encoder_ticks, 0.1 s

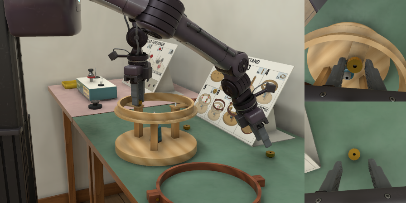R joints 67 20 -100 51 -36 -19 -67, 686 -162 61, 49 2 -87, 4 -100 0, 46. L joints 86 11 -110 112 -72 -11 159, 315 1 157, 0 0 -100, 51 86 0, 34. Torso joints 879. Base. Camera 218 -1120 471, 12 95 -27, 99 -13 0
2814,2281,907,2628,1642,1837,1290,46,3027,2178,794,3322,1229,1919,3852,34,879,0,0,2048

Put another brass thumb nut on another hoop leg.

2814,2281,907,2628,1642,1837,1290,46,3027,2178,794,3322,1229,1919,3850,18,879,0,0,2048
